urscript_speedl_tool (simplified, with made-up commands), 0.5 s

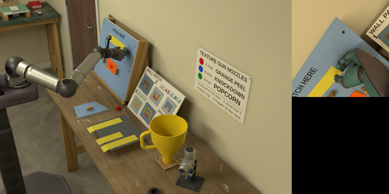R -150 988 2168, 5 18 98, 94 31 -11, 14, tips 15 32 125, 23 61 125, 6 62 125, -10 41 66, -21 39 60. Base. Camera 1334, 0 53 85, 100 -1 0

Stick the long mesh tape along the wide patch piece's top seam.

speedl(in_tool([-0.003, -0.018, 0.019, -0.01, 0.03, -0.08]), a=5)
rq_move(219)
set_thumb([0.000, 0.000, 0.000])
set_index([0.000, 0.000, 0.000])
set_middle([0.000, 0.000, 0.000])
set_ring([0.000, 0.000, 0.000])
set_little([0.000, 0.000, 0.000])
set_base([0.000, 0.000, 0.002])
